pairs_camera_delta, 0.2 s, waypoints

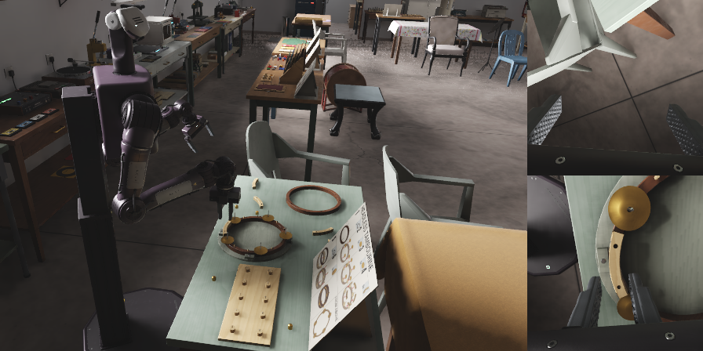R -147 156 1636, -3 89 45, 99 8 -10, 28. L -286 -160 2026, 34 66 66, -59 70 -40, 110. Base. Camera 973, 3 -89 -45

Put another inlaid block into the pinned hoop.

R: position x=+1 y=-13 z=-7 rotation rx=-0.2 ry=-0.1 rz=+0.3 | L: position x=+0 y=+0 z=+0 | base forward=+0 left=+0 turn_left=+0.0
